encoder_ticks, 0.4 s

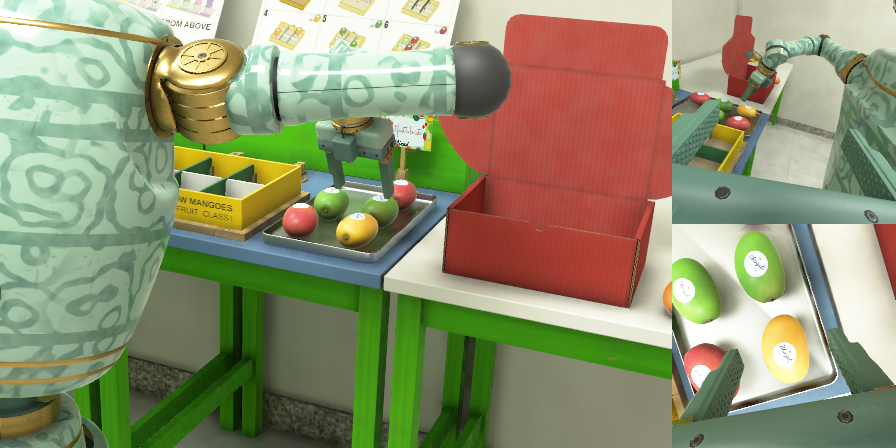R joints 133 79 -124 134 -137 87 45, 459 -348 887, 37 -8 -92, -21 -98 0, 77. L joints 31 42 22 134 -76 93 -54, 346 195 1117, 2 -100 -7, -100 -2 0, 110. Torso joints 216. Base. Camera -939 -695 1334, 91 25 -34, 28 -96 4
3557,2942,633,3569,491,3041,2559,77,2403,2523,2300,3572,1180,3111,1438,110,216,0,0,2048

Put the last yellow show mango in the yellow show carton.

3483,2919,616,3574,428,2991,2651,73,2404,2523,2301,3572,1180,3111,1438,110,216,0,0,2048
